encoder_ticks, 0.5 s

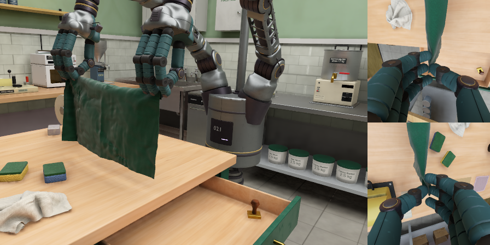R joints -9 48 -6 48 -17 67 7, 975 -195 1209, 32 1 -95, 95 0 32, 0, tips 0 -16 232, 37 2 233, 0 12 237, -37 2 233. L joints -5 47 -4 48 -19 67 4, 972 263 1204, 32 1 -95, -95 0 -32, 0, tips 0 15 231, 37 -5 233, 0 -13 234, -37 -1 233. Torso joints 101. Camera 1577 843 1308, -76 -60 -24, -63 78 4
1940,2598,1981,2591,1849,2812,2128,0,0,-16,232,37,2,233,0,12,237,-37,2,233,1992,2581,1997,2597,1836,2808,2092,0,0,15,231,37,-5,233,0,-13,234,-37,-1,233,101

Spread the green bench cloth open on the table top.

1937,2591,1978,2607,1844,2791,2133,0,0,-7,229,37,1,233,0,3,234,-37,1,233,1990,2576,1996,2611,1833,2790,2096,0,0,9,229,37,-4,233,0,-8,233,-37,0,232,101
